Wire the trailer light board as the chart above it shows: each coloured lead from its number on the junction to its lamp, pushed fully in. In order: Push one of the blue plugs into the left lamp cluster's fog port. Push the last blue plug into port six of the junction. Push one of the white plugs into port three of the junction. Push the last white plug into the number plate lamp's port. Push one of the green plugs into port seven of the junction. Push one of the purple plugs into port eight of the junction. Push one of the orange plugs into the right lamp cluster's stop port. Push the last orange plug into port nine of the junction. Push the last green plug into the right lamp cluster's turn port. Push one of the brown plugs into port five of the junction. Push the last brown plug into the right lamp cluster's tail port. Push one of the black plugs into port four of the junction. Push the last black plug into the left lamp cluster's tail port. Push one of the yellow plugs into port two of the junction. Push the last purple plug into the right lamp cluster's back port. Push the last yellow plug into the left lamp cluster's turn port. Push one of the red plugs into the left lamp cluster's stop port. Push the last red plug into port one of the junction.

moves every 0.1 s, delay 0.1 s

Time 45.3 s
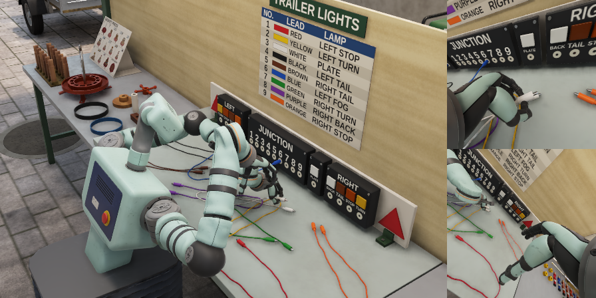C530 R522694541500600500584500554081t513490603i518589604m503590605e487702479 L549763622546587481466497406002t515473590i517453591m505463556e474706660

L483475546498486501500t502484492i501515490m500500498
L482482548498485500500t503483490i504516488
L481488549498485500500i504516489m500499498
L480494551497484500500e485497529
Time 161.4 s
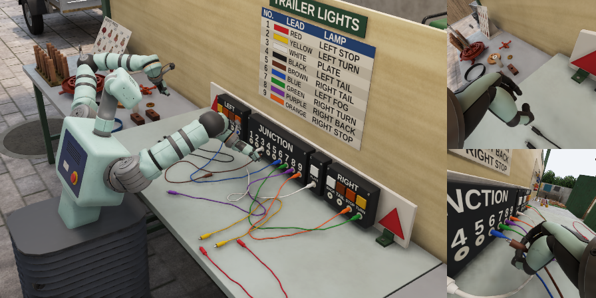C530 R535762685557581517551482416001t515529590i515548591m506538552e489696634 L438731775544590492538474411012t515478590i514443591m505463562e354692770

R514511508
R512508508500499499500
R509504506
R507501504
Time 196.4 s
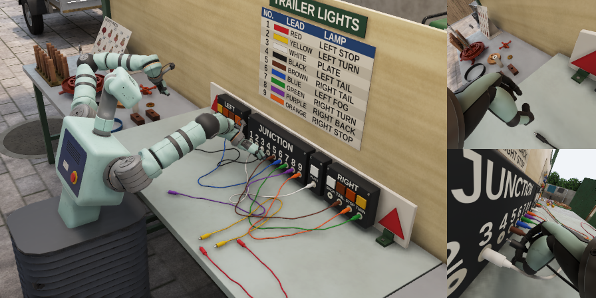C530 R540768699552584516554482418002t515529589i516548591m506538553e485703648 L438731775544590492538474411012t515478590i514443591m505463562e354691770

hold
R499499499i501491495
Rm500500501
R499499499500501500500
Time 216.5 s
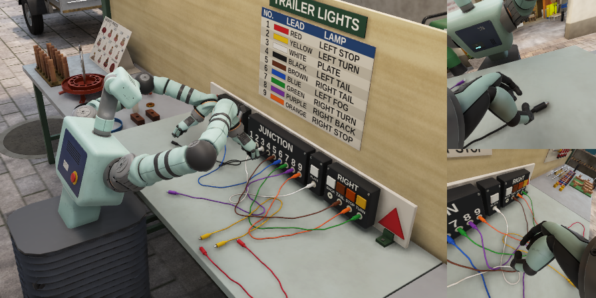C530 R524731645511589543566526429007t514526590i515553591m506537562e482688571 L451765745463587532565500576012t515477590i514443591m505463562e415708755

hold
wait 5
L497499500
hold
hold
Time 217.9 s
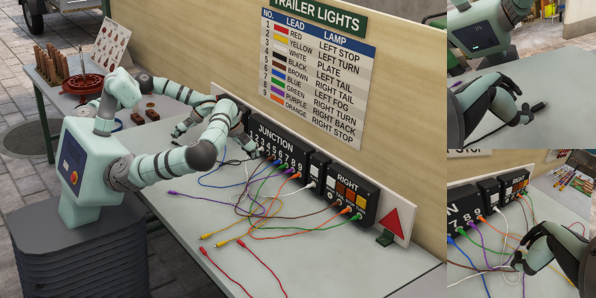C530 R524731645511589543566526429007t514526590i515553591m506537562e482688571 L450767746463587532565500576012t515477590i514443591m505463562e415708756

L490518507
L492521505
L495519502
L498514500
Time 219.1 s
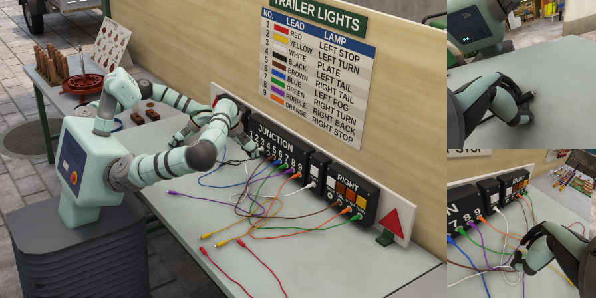C530 R524731645511589543566526429007t514526590i515553591m506537562e482688571 L446780749463587532565500576011t515478590i515444591m505463562e413717760

hold
Lt499496500i500505500
Li500505500
hold
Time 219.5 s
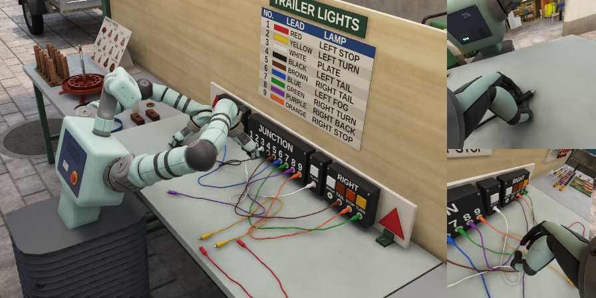C530 R524732645511589543566526429007t514526590i515553591m506537562e482688571 L446780749463587532565500576006t516474591i515448591m505463562e413716760

L498501500t499503500i501505500
Lt500496497i501505497m500500499
Lt500488494i502511493m500500497
Lt501482490i503514490
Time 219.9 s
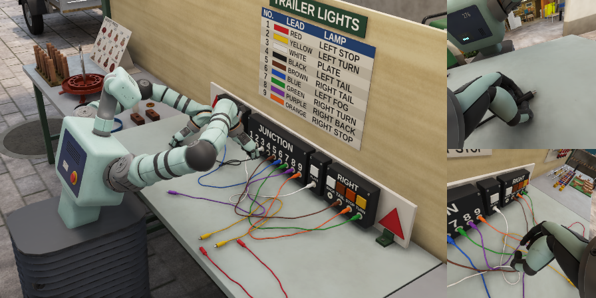C530 R524731645511589543566526429007t514526590i515553591m506537562e482688571 L446780749463587532565500576004t516474590i516452591m505463562e413717760

Lt501483492i503513492m500500497
Lt501483492i503514492m500500497
hold
Li503515492m500500497
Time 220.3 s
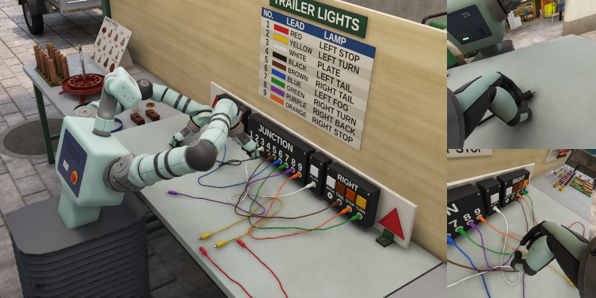C530 R524731645511589543566526429007t514526590i515553591m506537562e482688571 L446780749463587532565500576002t515472589i516452590m505463558e413717760

hold
L499499500
L500495498500501500500i503515491m500500498
L502489496500504499500
L507479493501508499500t502488494i502512493m500500498
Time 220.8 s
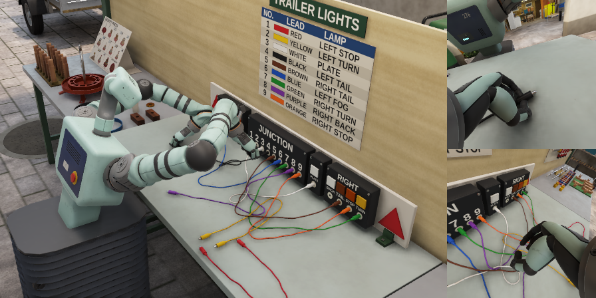C530 R524731645511589543566526429007t514526590i515553591m506537562e482688571 L447779748463587532566500575001t515472589i516452591m505463555e413716759

L511471491502512499500t502492496i502508495m500499498
L513467492502516499500t502494497i501507496
L515467494502518498500
L515470497502518498500
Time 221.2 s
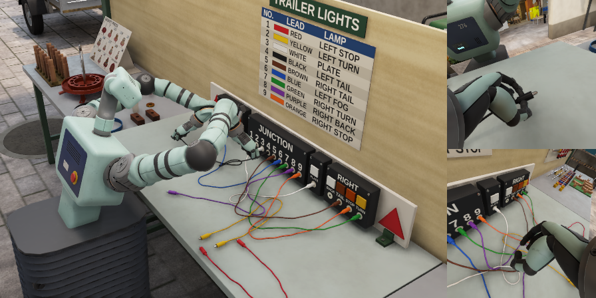C530 R524731645511589543566526429007t514526590i515553591m506537562e482688571 L452768746471587540578497562002t515472589i517452591m505462553e417707753

L514473500502518498500
L514477501502519498500
L514482501502519498500
L514487501502519498500
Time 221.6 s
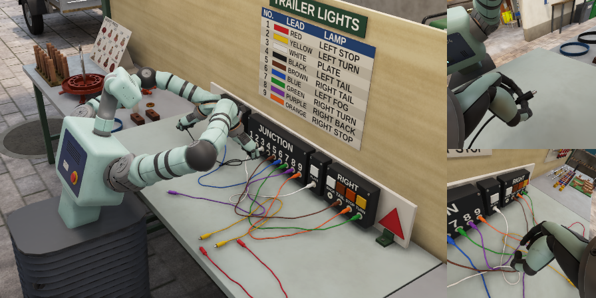C530 R524731645511589543566526429007t514526590i515553591m506537562e482688571 L460757745487587548592493538003t515472589i516452591m505462552e420696743

L514491502502519497500
L514495502501519497500
L514497502501519497500
L514498502501518497500
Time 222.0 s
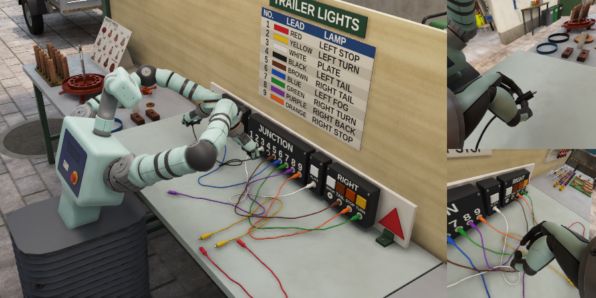C530 R524731645511589543566526429007t514526590i515553591m506537562e482688571 L467753746504586551599489509003t515472589i516452591m505462552e422692738

L514498502501518497500
L514499502500519497500
L514500502500519497500
L514501503500519497500
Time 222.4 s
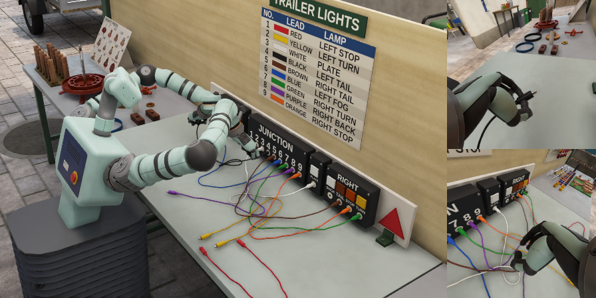C530 R524731645511589543566526429007t514526590i515553591m506537562e482688571 L475753747522585548597486480003t515472589i516452591m505462552e421691737

L514502503500519497500
L514504503499518497500t501492497i501508495
L514506503499518497500t501493498i501507496
L515508503499519496500e497511513
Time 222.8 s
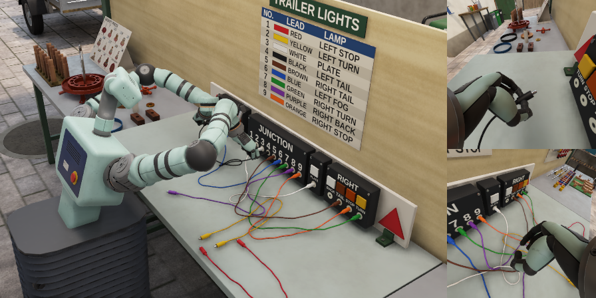C530 R524731645511589543566526429007t514526590i515553591m506537562e482688571 L483754748538584539587482454003t515472589i515452591m505462552e420691739

L515510504499519496500t502491497i502509495
L517513506499519497500t502489495i502510493
L518514508499518497500t502487494i503512492
L517515510499514498500t502486493i502514491
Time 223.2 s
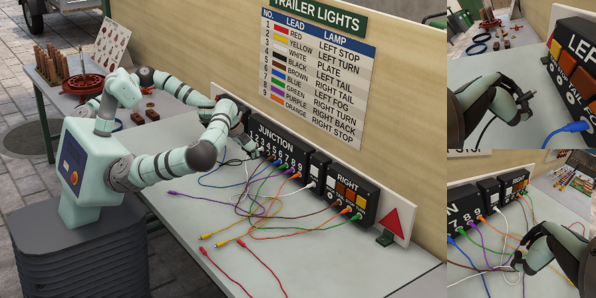C530 R524731645511589543566526429007t514526590i515553591m506537562e482688571 L491760749551582524569477431003t516472590i517452591m505462552e419696744

L515514511499511498500t502484492i501515490
L514512511499508498500t502483491
L513508511499506499500t502482491i504516490
L510504508
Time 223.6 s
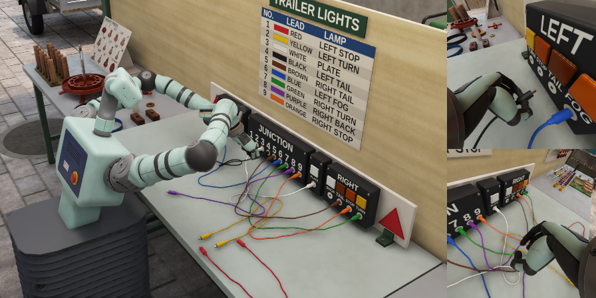C530 R524731645511589543566526429007t514526590i515553591m506537562e482688571 L499766753557581513555475420002t516472590i516453590m505462552e420702747

L507501506500501499500
L504499504t501486493i503513492
L502498502t501491496i502510495m500500499
Lt501493497i502508496
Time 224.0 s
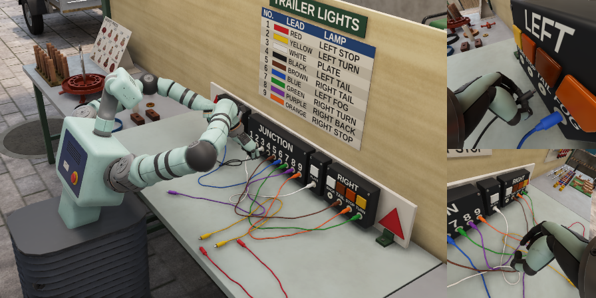C530 R524731645511589543566526429007t514526590i515553591m506537562e482688571 L503768756557581511552474419002t516472590i515452591m505462552e421705747

L499499501
Lm500500501
hold
hold
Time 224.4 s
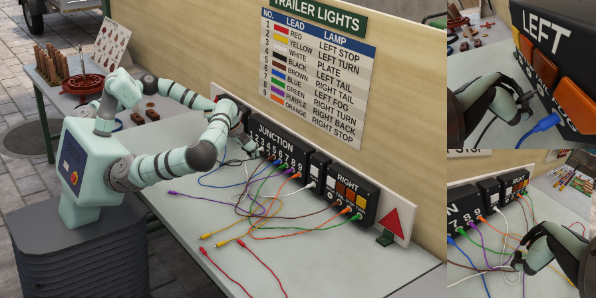C530 R524731645511589543566526429007t514526590i515553591m506537562e482688571 L504768756558581511552474419003t516472590i517452592m505462552e422705747

L499498500
L500498500
L502499501
L503499501
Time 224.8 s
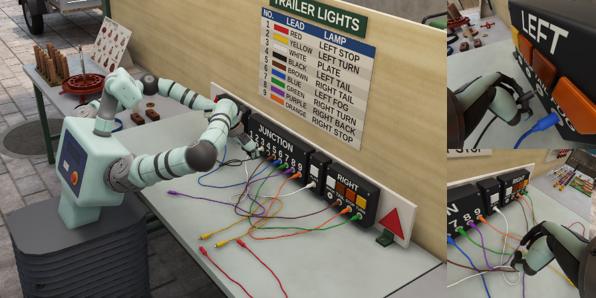C530 R524731645511589543566526429007t514526590i515553591m506537562e482688571 L504768756558581511552474419003t516472590i517452592m505462553e422705746

L503499502
L502498503
L501497503
L500496503t502490496i501511493
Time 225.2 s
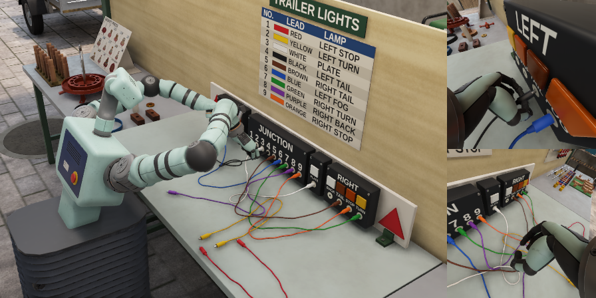C530 R524731645511589543566526429007t514526590i515553591m506537562e482688571 L506768757557581511552474419003t516472590i517452592m505462553e423706745

Lt502488495i501512492
Lt502486493i502513491
L499498501t502484492i503514491
Lt503482491i504516490
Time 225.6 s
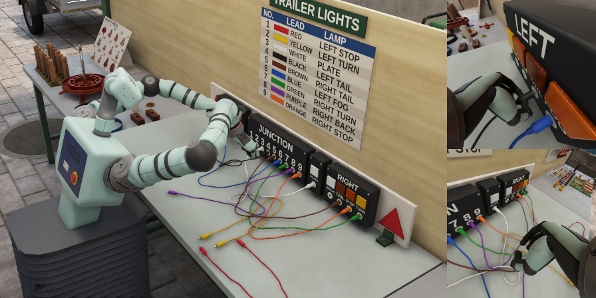C530 R524731645511589543566526429007t514526590i515553591m506537562e482688571 L506768757558581511552474419002t516472590i516452591m505462553e423706745

Lt503482490i504517488
hold
hold
L499498502
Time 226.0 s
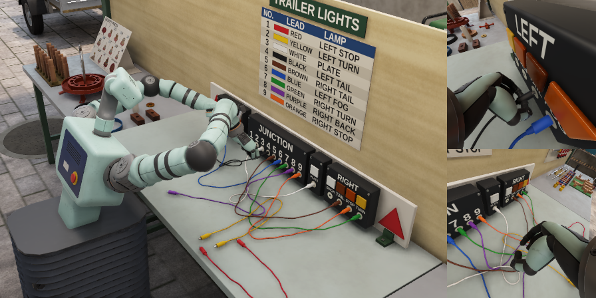C530 R524731645511589543566526429007t514526590i515553591m506537562e482688571 L506767757558581511552474419002t516472590i515452591m505462553e423706745

L499497502
L500496503
L501496503
L502497504
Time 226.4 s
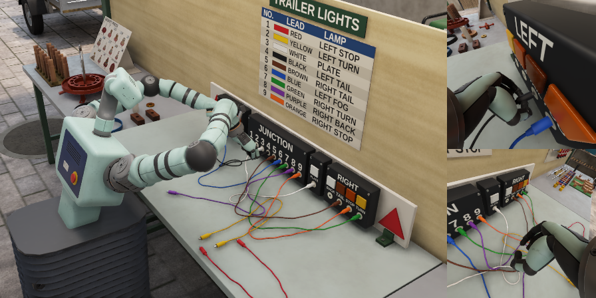C530 R524731645511589543566526429007t514526590i515553591m506537562e482688571 L506767758557581511552474419002t515472590i515452591m505462553e423706745

L504498505
L504498505
L504498504
L503499503
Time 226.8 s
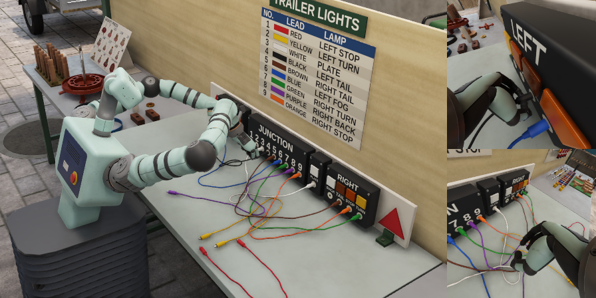C530 R524731645511589543566526429007t514526590i515553591m506537562e482688571 L507767759557581511552474419002t515471590i515452591m505462553e424707745

hold
L500498502
L499498501
L498498500
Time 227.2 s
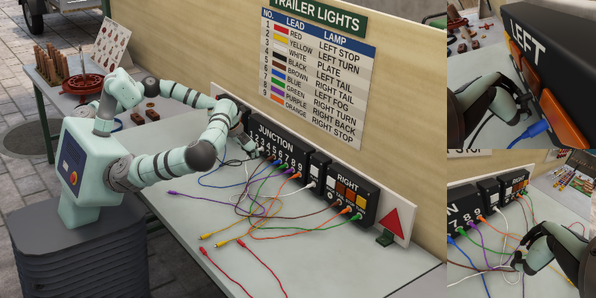C530 R524731645511589543566526429007t514526590i515553591m506537562e482688572 L507767759558581511552474419002t515471590i515452591m505462553e424707744

L497498500
hold
hold
R497498499500501500500t500497500i499504500 Lt503486494i503513492
R496499498500504500500t500491501i499509500 Lt501495498i501505498
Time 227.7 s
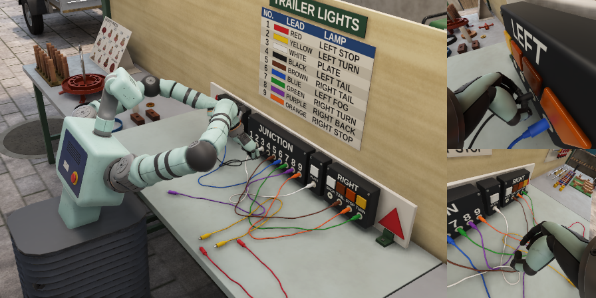C530 R524732645511589543566526429007t514526590i515553591m506537562e482688571 L507767758557581511552474419002t516472590i515452591m505462553e423706745

R495501496499508499500t500491500i499510500 L498495500t500501500i500499500
R494503494499511499500t499492500 L497490500
R493504492499514499500 L493481499t500502499i500499499
R491504490499517499500 L485472498500501501500t500502499i500499499
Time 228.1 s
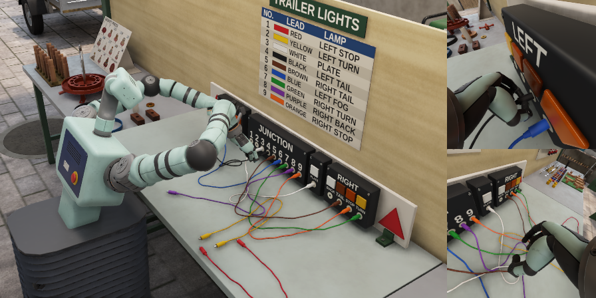C530 R523733644516590542559525424019t514518591i514562592m506537562e482688572 L507766758557581511552474419004t515473591i515451592m505462553e423705745

R490504490499519499500 L471470500499503502500t499505500i499494500m500501502
R491505490498519499500 L459470505498504502500t499503500m500500505
R491506491498519499500 L453474510498504503500m500500505
R491506491499519499500 L451479513498504504500i500498500m500500505
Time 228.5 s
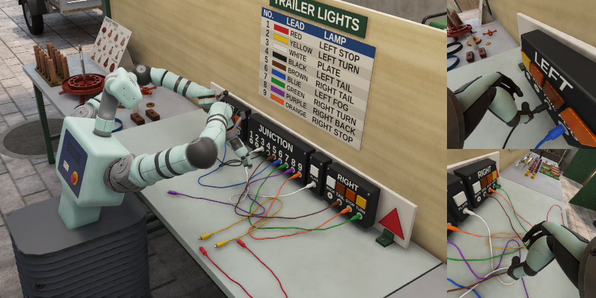C530 R520736639528590533534523409023t513515591i514564592m506537562e483687574 L496753759557582508550474417010t515477590i515446591m505463555e412694751

R491505490499518499500 L450481514497505504500m500500504
R491505490498518499500 L450481515497505504500t500500501m500501504
R492506490498519499500 L450480515498504505500m500501503
R492506490498519500500 L450480515498504505500
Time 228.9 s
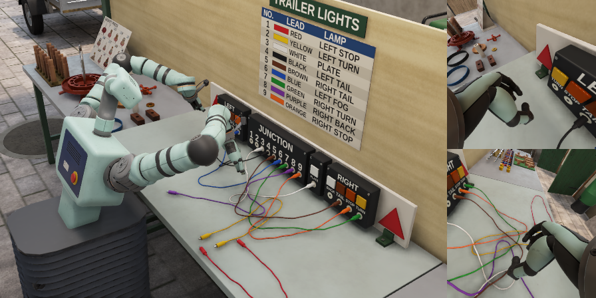C530 R517739634538590522507521402023t513515591i514564592m506537562e484686577 L474744765553585502545474414011t514477590i515444591m505463560e391687761

R492506489498519500500 L451481515498505504500
R492505490498519500500 L451481514498505504500
R492505490498519500500 L455482513498504504500
R493506490499519500500 L461485511498503504500
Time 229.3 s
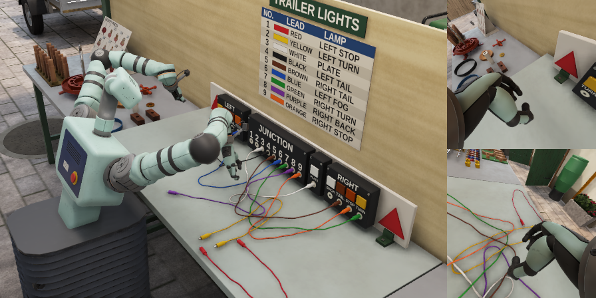C530 R514742629543590507478518404023t513515591i514564592m506537562e485686579 L453736771548587496540474412010t514477591i515444591m505464562e368685767

R493506490499518500500 L472489508499502503500e477509504
R493506489498518500500 L483493505500502502500e488508504
R494506489498519500500 L492496502500501502500e497503502
R494506490498519500500
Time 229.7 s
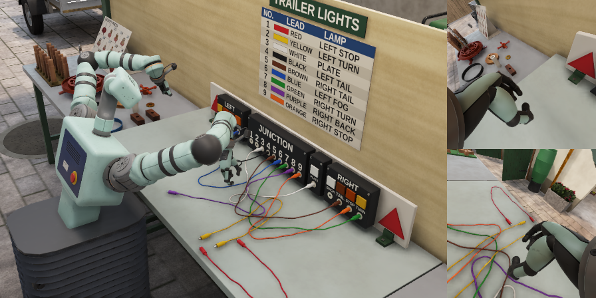C530 R511745624543590493452516414023t513515591i514564592m506537562e487688580 L440732775545589492537474411010t514477591i515444591m505464562e355689768

R493505489498518500500
R493504489499518501500
R493504489499519501500
R493503489499519501500
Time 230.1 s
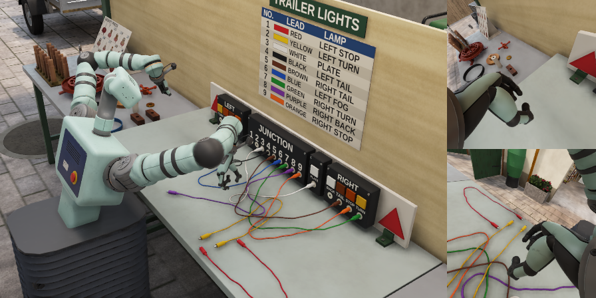C530 R508748619538590479429514431023t513515591i514564592m506537562e488691579 L440732775544590492537474411010t514477591i515444591m505464562e355689768

R494503490499519501500
R494503489498519501500
R494503489498518501500
R494502490499518501500
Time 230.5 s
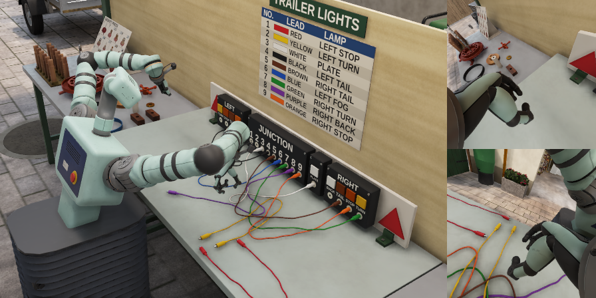C530 R505750614529590466412511454023t513515591i514564592m506537562e488695576 L440732775544590492537474411010t514477591i515444591m505464562e355689768

R493502489499519501500
R493503489499519501500
R494504489499519501500
R494505488499519502500
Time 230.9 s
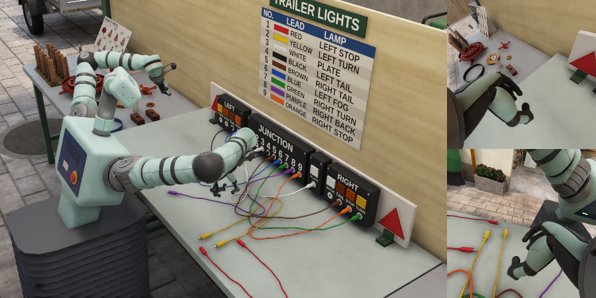C530 R502752610518589459403510478023t513515591i514564592m506537562e487699571 L440732775544590492537474411010t514477591i515444591m505464562e355689768

R494507488499518502500
R494508489500518501500
R493508489500519501500
R494508488500519502500
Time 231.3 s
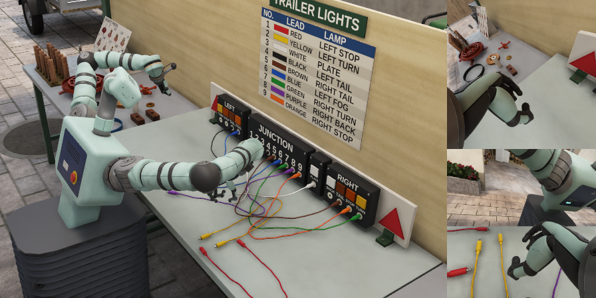C530 R499756605502589454401507510023t513515591i514564592m506537562e485703564 L440732775544590492537474411010t514477591i515444591m505464562e355689768

R494509488500519502500
R494509489500519502500
R494509489500518502500
R494510488500518501500
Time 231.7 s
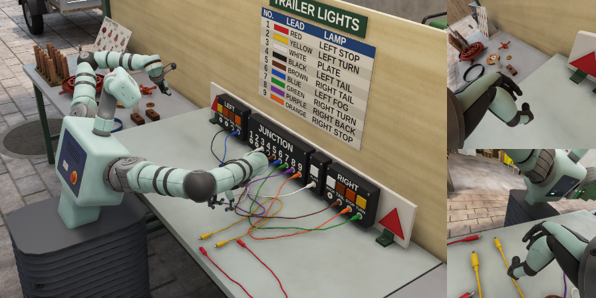C530 R496760600485589456408504539023t513515591i514564592m506537562e481706557 L440731775544590492537474411010t514477591i515444591m505464562e355689768

R493511488500519501500
R492511489500519501500
R492513490500518502500
R492515491500517502500
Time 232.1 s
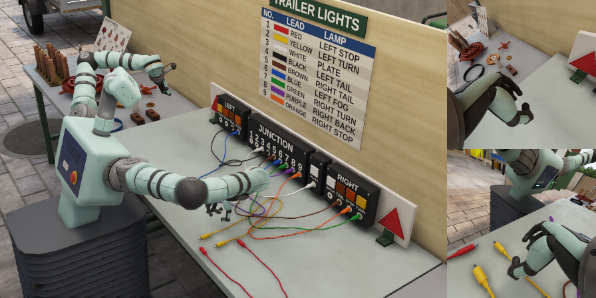C530 R494765595473588461421502561023t513515591i514564592m506537562e475708551 L440731775544590492537474411010t514477591i515444591m505464562e355689768

R493514493501516501500
R494511495501513500500
R495507497500509500500
R496504498500505500500
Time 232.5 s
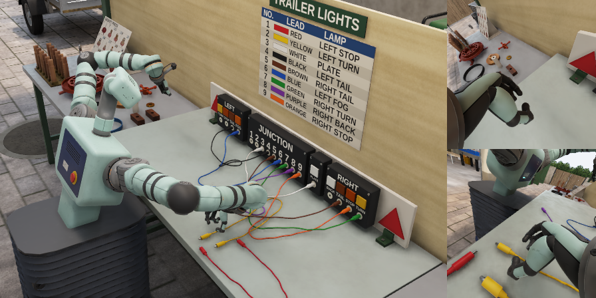C530 R490772592462588471440500580023t513515591i514564592m506537562e470708546 L440731775544590492537474411010t514477591i515444591m505464562e355689768

hold
hold
R499498500500500500500
hold
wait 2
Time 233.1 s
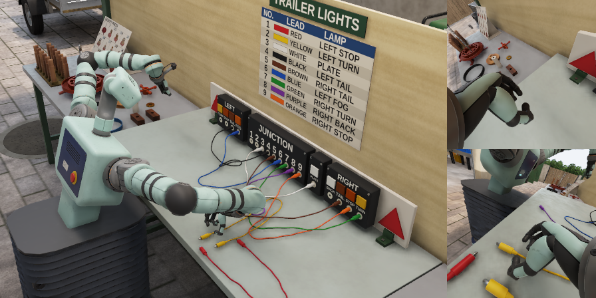C530 R489774592460587473444500583023t513515591i514564592m506537562e469708545 L440732775544590492537474411010t514477591i515444591m505464562e355689768

hold
L499498500
hold
L499498500
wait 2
R494504496t501505500i500495500
R489510493500499500500
R488512493i501495500e497504497 L498498500
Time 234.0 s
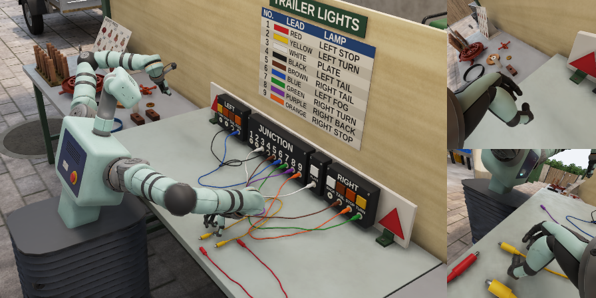C530 R488775591460587473444500583022t513516591i514563592m506537562e468708545 L440731775544590492537474411010t514477591i515444591m505464562e356689768

R491511494t500503500i500495500
R495507497i500495500
R497503499t500502500i500495500
Rt500502500i501495500
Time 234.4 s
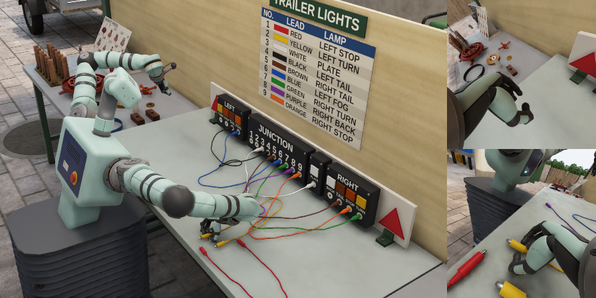C530 R485780589460587472443500582013t514520590i514555591m506537562e467709544 L440731776544590492537474411010t514477591i515444591m505464562e355689768

R498502499t500504500i501495500
Rt500504500i501496500
Rt499504501i500496501
Rt499504501i500496501
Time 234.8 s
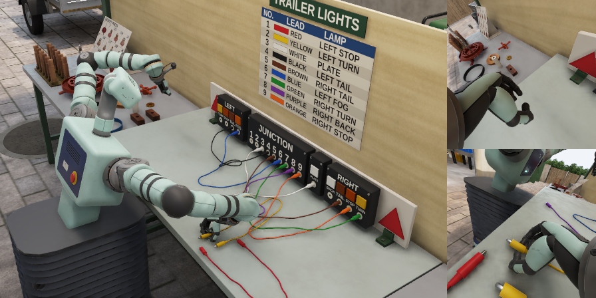C530 R485780589460587472443500582008t515523590i516550591m506537561e467709544 L440731776544590492537474411010t514477591i515444591m505464562e355689768

Rt499504500i499501500
Rt499504500
Rt500506498i501494497
Rt500512495i502487494m500500498
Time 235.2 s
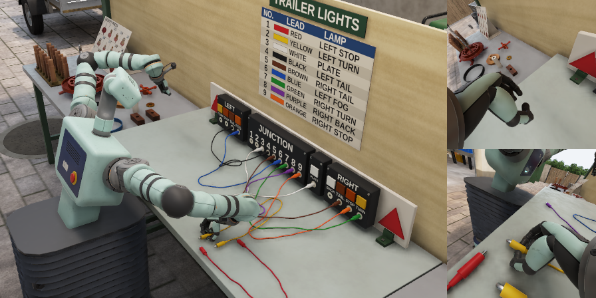C530 R485780589460587472443500582005t515526590i515550591m506537562e466709544 L440731776544590492537474411010t514477591i515444591m505464562e356689768

Rt501517491i504482489m500500497
R499500499500499500500i503484490
R499498500500497500500t501517492i501484490m500500497
R499493501501495500500
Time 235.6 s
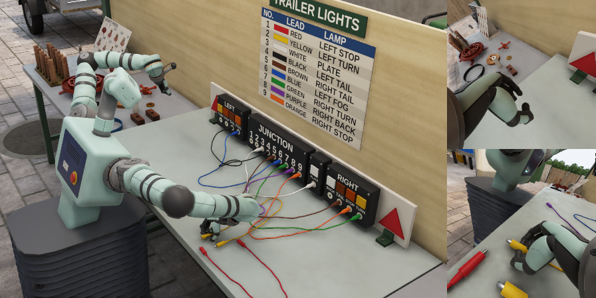C530 R485780588461587472442500582002t515527589i516546590m506537559e467709544 L440731775544590492537474411010t514477591i515444591m505464562e356689768

R499485501501492501500t502517491m500500497
R499479502500488502500t501513493i502487492
R500476507500484502500t501510495i501490494m500500498
R502476513500482502500t502511495i502488493m500500498
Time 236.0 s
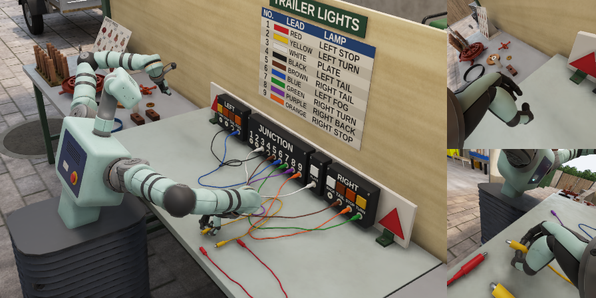C530 R485773589464587467430499572002t515528590i516547591m506537556e468709545 L440731775544590492537474411010t514477591i515444591m505464562e355689768

R503478519500481502500t502514493i501487491m500500498
R504480524500481502500t502510496i499490494m500500498
R505481528500481502500t502507497i500492496m500501498
R506482529500481502500e528493534
